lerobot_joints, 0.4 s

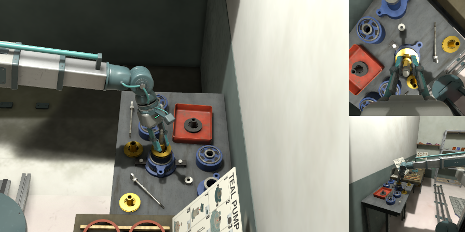R joints -6 78 100 100 -21 -64 -122, 755 -4 67, 28 -29 -91, -72 -70 0, 20. Torso joints 706. Base. Camera 745 -977 1252, 3 68 -73, 100 0 4
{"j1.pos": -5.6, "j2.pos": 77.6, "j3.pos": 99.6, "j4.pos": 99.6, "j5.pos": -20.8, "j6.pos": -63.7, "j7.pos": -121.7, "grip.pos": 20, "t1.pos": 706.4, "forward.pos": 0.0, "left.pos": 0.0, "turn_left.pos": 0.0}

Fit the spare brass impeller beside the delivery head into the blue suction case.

{"j1.pos": -5.6, "j2.pos": 75.8, "j3.pos": 102.2, "j4.pos": 102.2, "j5.pos": -21.1, "j6.pos": -62.1, "j7.pos": -121.0, "grip.pos": 0, "t1.pos": 706.5, "forward.pos": 0.0, "left.pos": 0.0, "turn_left.pos": 0.0}
